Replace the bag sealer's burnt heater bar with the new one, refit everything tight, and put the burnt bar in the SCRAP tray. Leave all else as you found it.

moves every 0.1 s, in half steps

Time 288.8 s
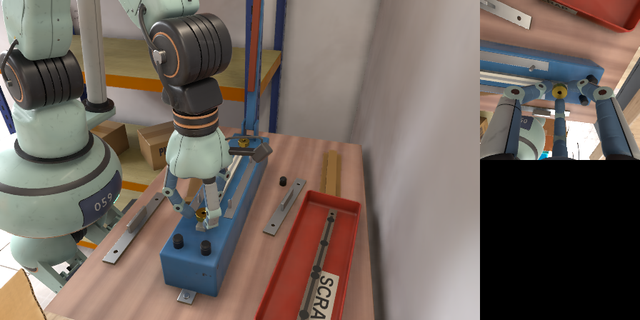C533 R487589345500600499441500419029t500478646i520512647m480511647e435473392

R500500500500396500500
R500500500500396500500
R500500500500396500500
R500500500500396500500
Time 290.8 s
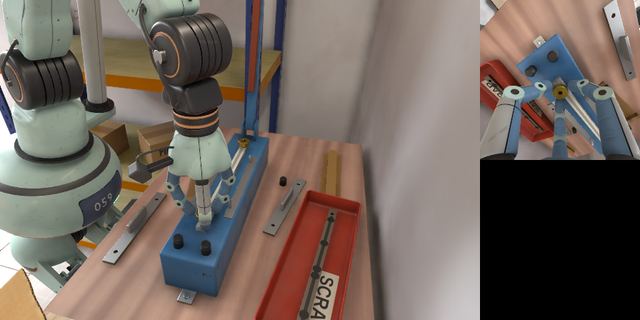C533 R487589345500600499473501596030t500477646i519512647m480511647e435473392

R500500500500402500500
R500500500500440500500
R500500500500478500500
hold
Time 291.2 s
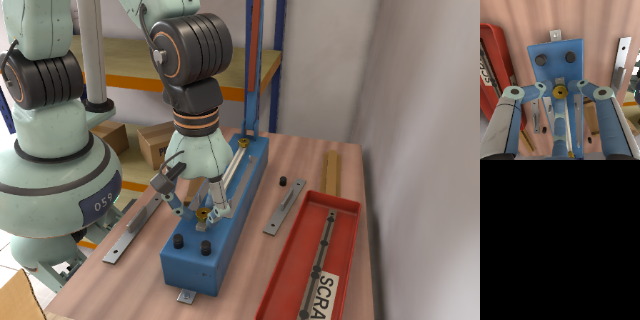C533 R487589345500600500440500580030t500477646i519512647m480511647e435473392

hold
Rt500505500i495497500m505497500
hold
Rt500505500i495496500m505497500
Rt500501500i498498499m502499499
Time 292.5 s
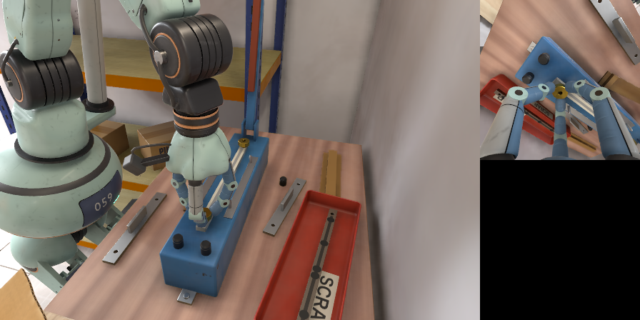C533 R487589345500600499507501600020t500483646i516509646m485510646e435473392

R500498500500604500500
R500498500500604500500
R499500498500606500500
R499500498502604499500
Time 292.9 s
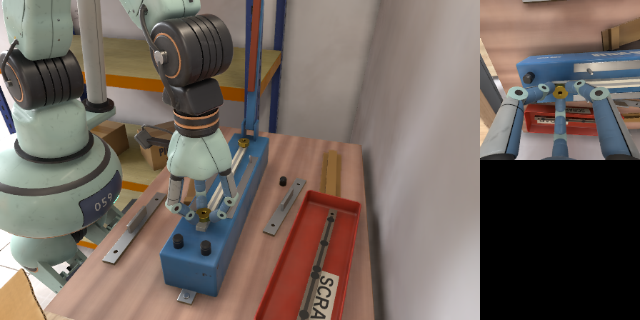C533 R487589345500600499582501557020t500483646i516509646m485509646e435473392

R500498500502604499500
R500498500500606500500
R500500500500606500500
R499498498500604500500
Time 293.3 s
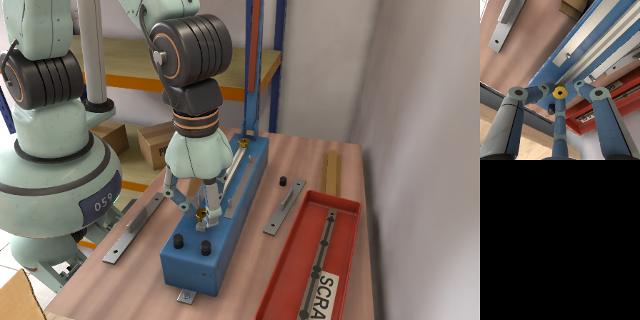C533 R487589345500600500598500482020t500483646i516509646m485509646e435473392

R499498498500604500500i479492488m517487489
R500500500500606500500
R500498500500604500500
R499498498500604500500
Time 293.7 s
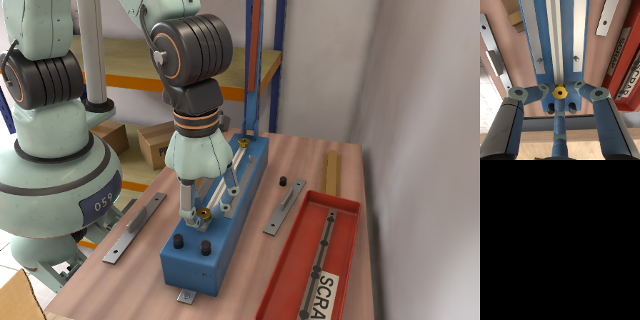C533 R487589345500600500557500418020t500482646i515509646m485509646e435473392

R499498498500606500500
R499498498500606500500
R499498498500606500500
R500498500500604500500i481491490m517489490
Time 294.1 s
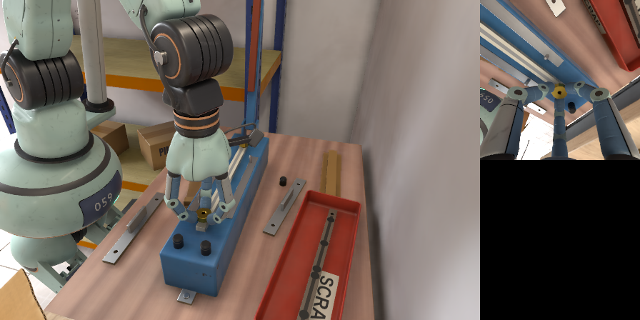C533 R487589345499600500481500402020t500482646i514510646m484508646e435473392

R500498500499604498500
R500498500499606498500
R500498500500606500500
R500498500500604500500
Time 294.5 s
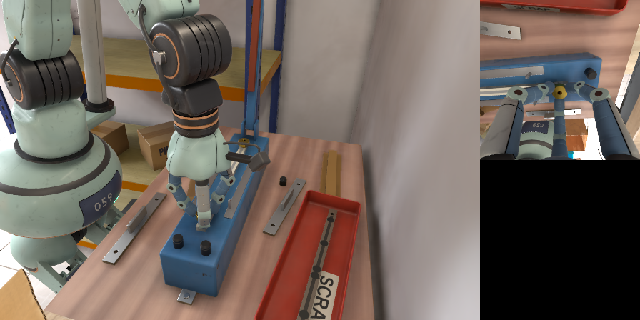C533 R487589345500600500417500444020t500482646i514510646m484508646e435473392

R500498500500604500500i482490490
R500498500500606500500
R500498500500606500500
R500498500500606500500
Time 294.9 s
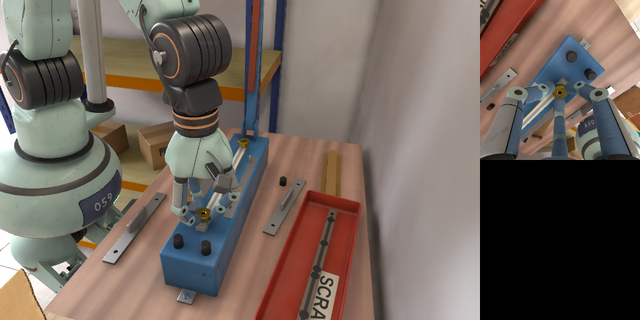C533 R487589345500600499400500510020t500482646i514510646m484508646e435473392

R500498500500598500500
R500498500500562500500
hold
hold
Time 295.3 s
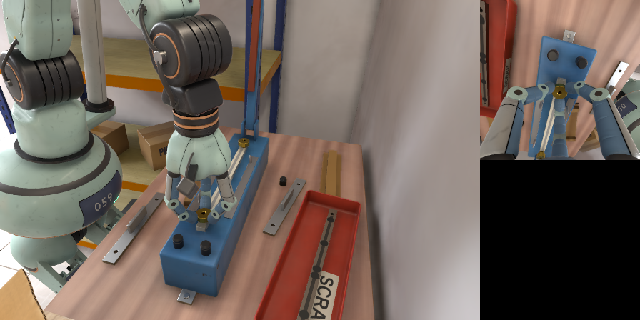C533 R487589345500600499416500554020t500482646i514510646m484508646e435473392

Rt500515493i483489490m518489490
hold
hold
R499498498
R499496498
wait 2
Rt500511495i487491493m515491492
R499498498500492500500t500504499i495497498m505497498
R499498498500456500500t500499500i501500500m499500500
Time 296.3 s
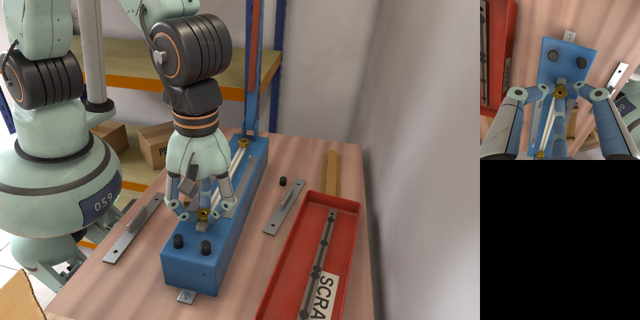C533 R486589345500600500414500552021t500482646i515510647m483509647e435473392

R500498500500416500500t500497500i503501500m498501500
R500500500500398500500t500497499i503501499m498502499
R500500500500396500500
R500500500500396500500
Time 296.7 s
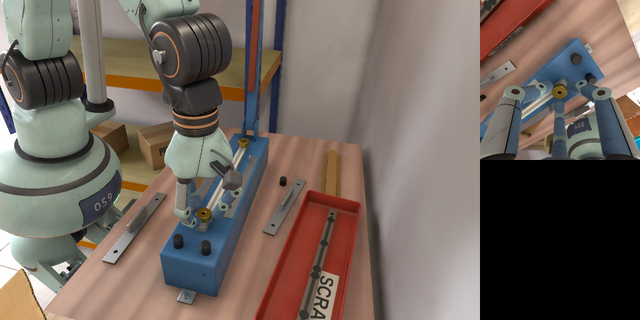C533 R487589345500600500401500485027t500478646i517511646m481510647e435473392

R498500501500396500500i502501500m499501500
R498500501500394500500t500499501
R500500500500394500500i502500501m500501500
R500500500500396500500
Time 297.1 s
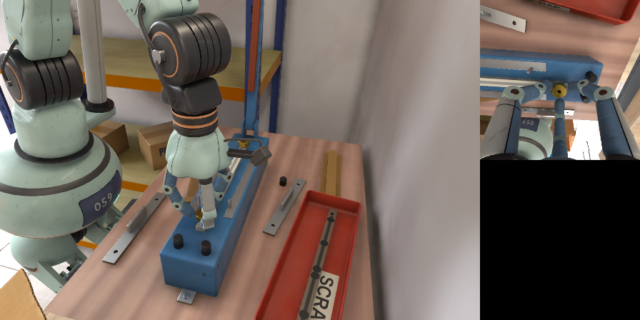C533 R486589345500600500441500419030t500477646i519512646m480511647e435473392

R500500500500394500500
R500500500500396500500
R500500500500394500500
R500500500500394500500
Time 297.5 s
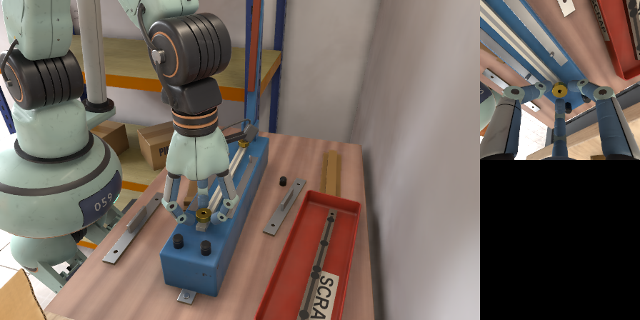C533 R486589345500600500516500401030t500477647i520512647m480512647e435473392

R500500500500396500500
R500500500500396500500
R500500500500396500500
R500500500500396500500
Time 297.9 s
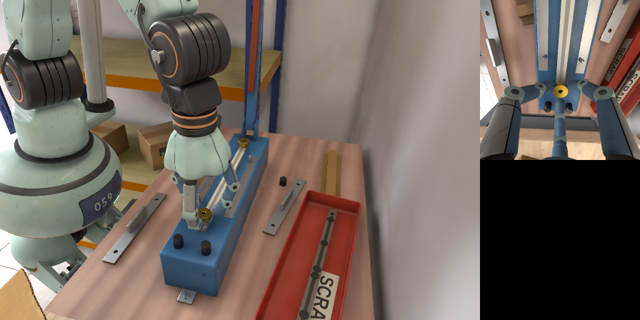C533 R486589345500600500581500442030t500477647i520512647m480512647e435473392

R500500500498396501500
R500500500498396501500
R500500500500394500500
R500500500500394500500
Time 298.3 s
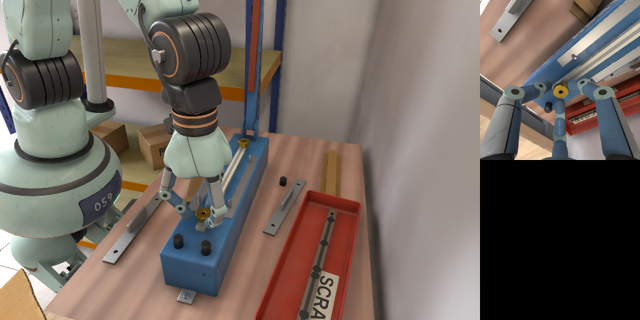C533 R486589345500600499600500507030t500477647i520512647m480512647e435473392

R500500500500394500500
R500500500500396500500
R502500499500396500500
R500500500498394501500
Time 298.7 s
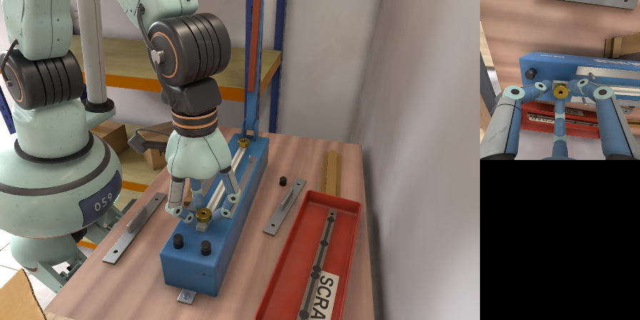C533 R486589345500600500565500576030t500477647i520512647m480512647e435473392

R500500500498396501500
R500500500500394500500
R500500500500394500500
R500500500500396500500
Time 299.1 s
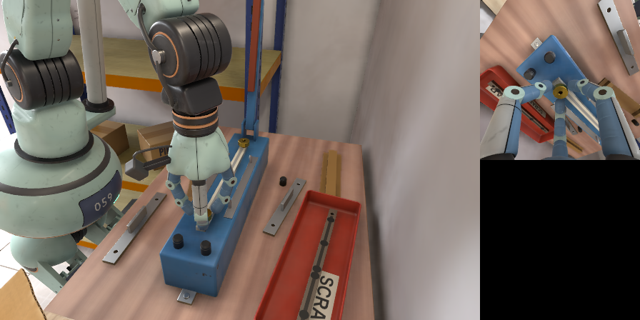C533 R486589345500600500482500598030t500477647i520512647m480512647e435473392

R501500502500404500500
R500500500500440500500
R500500500500478500500
hold
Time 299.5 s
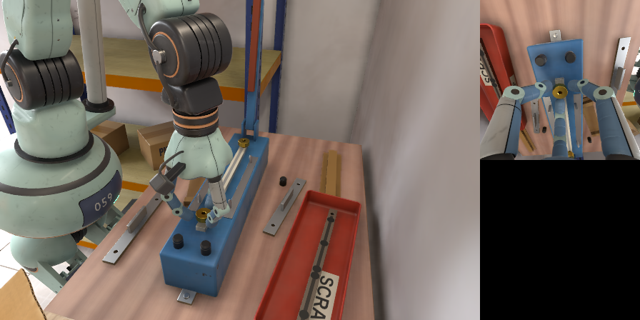C533 R486589345500600500440500580030t500477647i520512647m480512647e435473392

hold
hold
hold
R500502500
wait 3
R500502500t500505500i495497500m504498500
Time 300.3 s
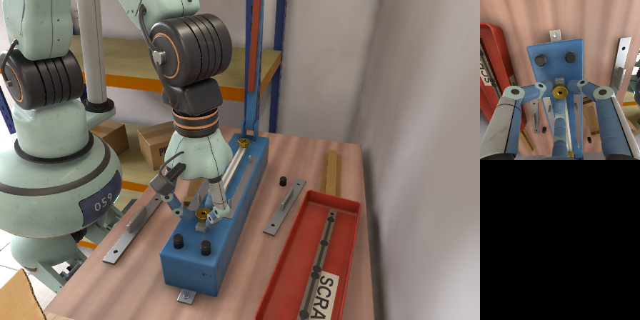C533 R487589345500600500440500580030t500477647i520512647m480512647e435473392

R500502500500506500500
R500502500500544500500t500505500i495497500m504498500
R500500500500584500500i499499500m500499500
R500500500500602500500t500506498i492496496m507495497
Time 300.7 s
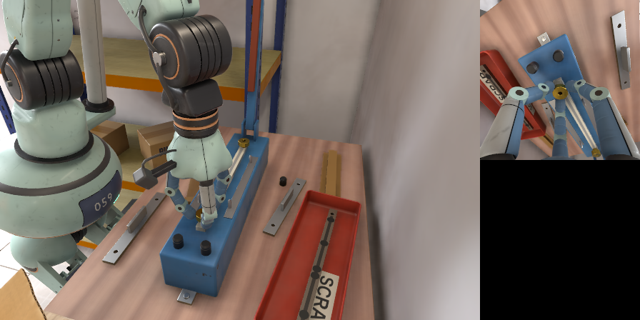C533 R487589345500600500478500598023t500481647i517509648m482511647e435473392

R500500500500604500500t500511494i484492491m514491492
R500500500500604500500t500515492i479490487m519488488
R500500500500604500500
R500498500500604500500i480490489
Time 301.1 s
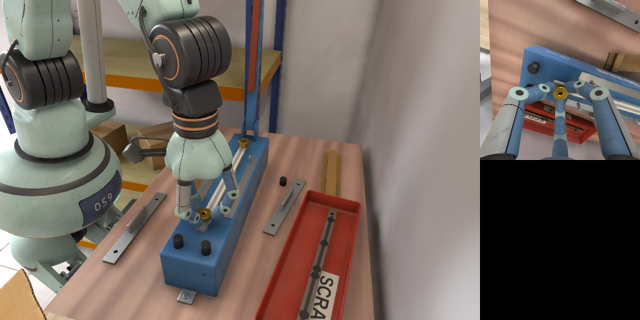C533 R486589345500600500553500585020t500483646i515508646m484510646e435473392

R500498500500606500500m518489490
R502498499500604500500
R501498497500606500500
R501498497500604500500
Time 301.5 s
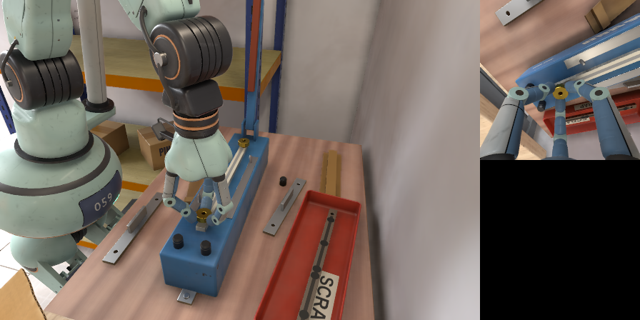C533 R486589345499600499598501522020t500483646i516508647m485510646e435473392

R499498498500606500500
R499498498499606498500
R501498497499604498500
R501498497500606500500i479492488m516489490
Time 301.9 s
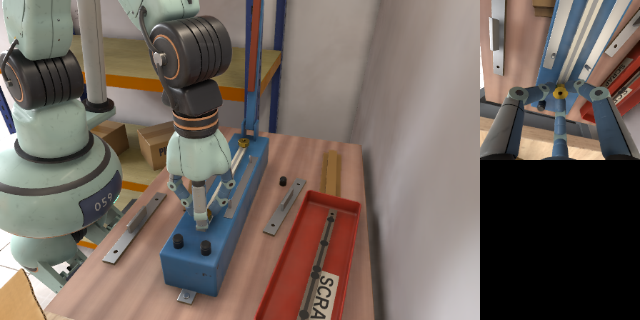C533 R486589346500600499589500455020t500483646i516508647m485510646e435473392

R501498497500606500500
R499498498500604500500
R499498498499606498500
R499498496499606498500
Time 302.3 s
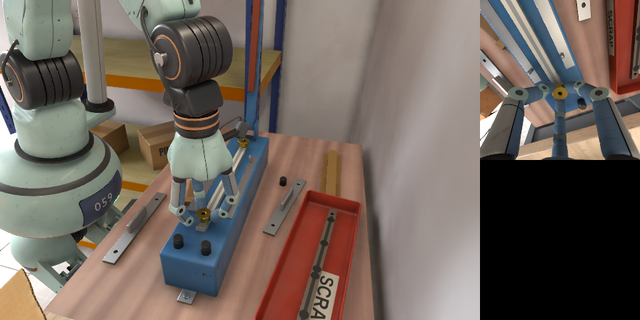C533 R487589346500600499531500405020t500483646i515508646m484509646e435473392

R499498496500604500500
R499498498500604500500
R499498498500604500500
R497498499500606500500
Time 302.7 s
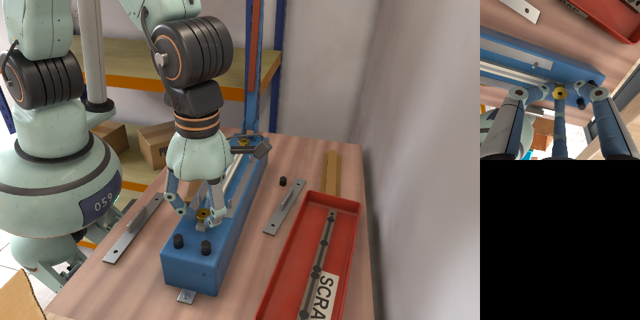C533 R487590345500600500455499411020t500482646i515508646m484509646e436473392

R497498499500606500500
R497496499500604500500
R497496499500604500500
R497498499500604500500
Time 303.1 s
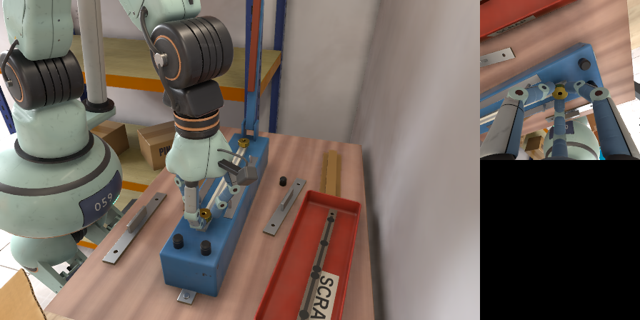C533 R487589345500600500405500470020t500482646i515509646m484509646e436473392

R497498499500606500500
R498496501500606500500i482491490m519491490
R498496501500598500500
R500498500500562500500
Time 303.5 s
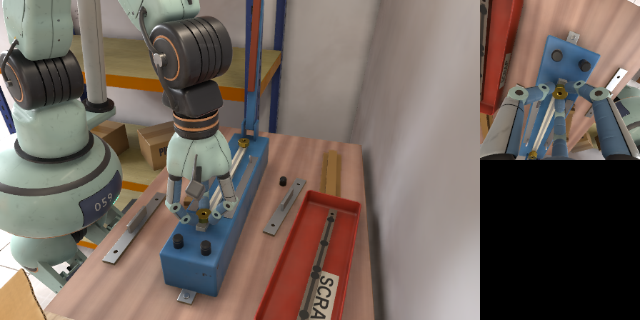C533 R487589345500600500411500545020t500483646i515509646m483509646e435473392

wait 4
R498496501
hold
R498494501
hold
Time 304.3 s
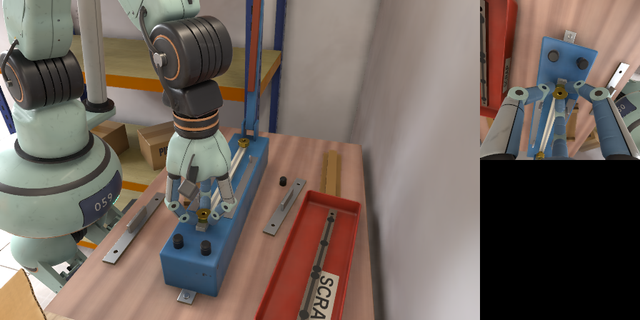C533 R487589345500600500415500553020t500483646i515509646m483509646e435473392

hold
Rt500511495i486493493m514492493
R498496501t500504499i495498498m505497498
Rt500499500i501501500m499501500
Rt500497500i503502500m498502500
R500498500t500497499m498502499
hold
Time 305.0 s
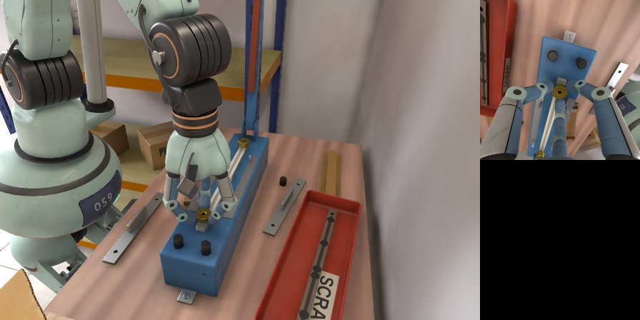C533 R486589345500600500415500553026t500479647i517510647m481511646e435473392

Ri502501500m499500500
Rt500499500
R500500500500494500500m500500501
R500500500500458500500
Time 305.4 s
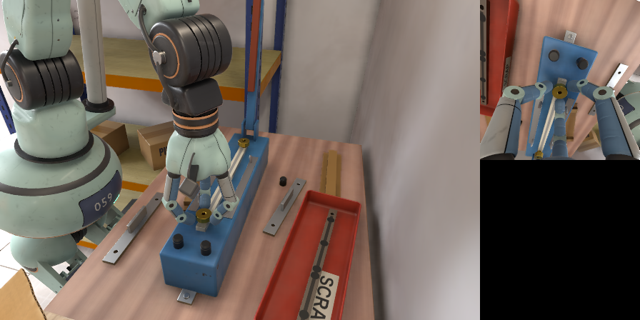C533 R486589345500600500414500551029t500478646i519511647m480511646e435473392

R500500500500418500500
R500500500500398500500
R500500500500396500500
R500500500500394500500
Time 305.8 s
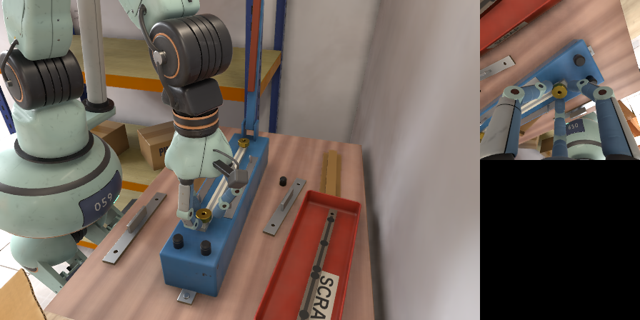C533 R487589345500600500403500475029t500478646i519511647m480511647e435473392

R500500500500394500500
R500500500500396500500
R500500500500396500500
R500500500500396500500
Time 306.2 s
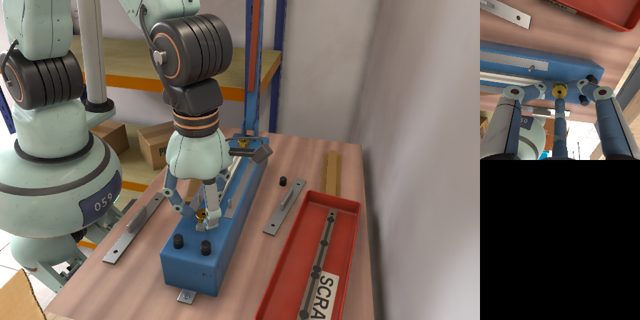C533 R487589345500600500449500414029t500478646i519511647m480511647e435473392

R500500500500396500500
R500500500500396500500
R500500500500396500500
R500500500500394500500
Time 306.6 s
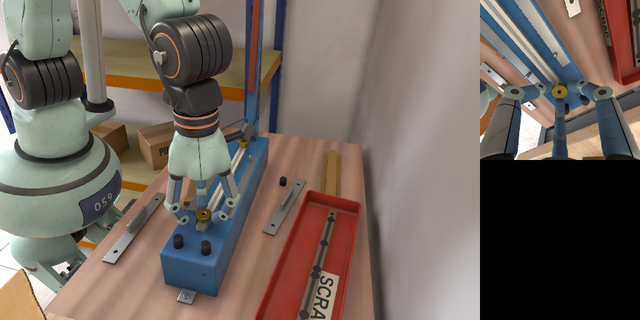C533 R487589345500600500525500403029t500478646i519511647m480511647e435473392

R500500500500394500500
R500500500500396500500
R500500500500394500500
R500500500500396500500
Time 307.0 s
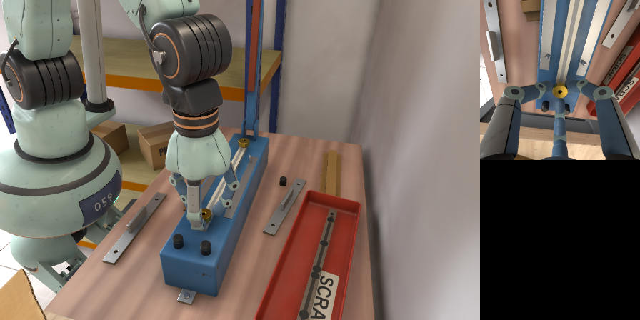C533 R487589345500600500586500450029t500478646i519511647m480511647e435473392

R500500500500396500500
R500500500500396500500
R500500500500396500500
R500500500500394500500
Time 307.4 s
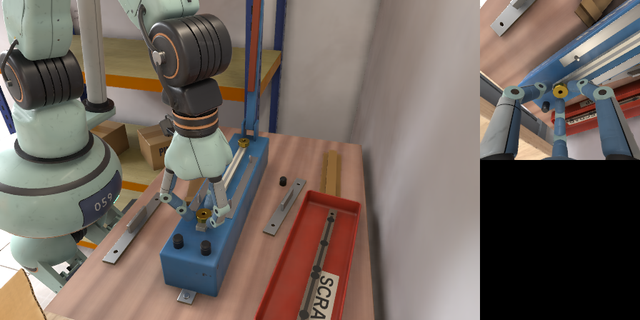C533 R487589345500600500599500516029t500478646i519511647m480511647e435473392

R500500500498394501500
R500500500498396501500
R500500500500396500500
R500500500500394500500
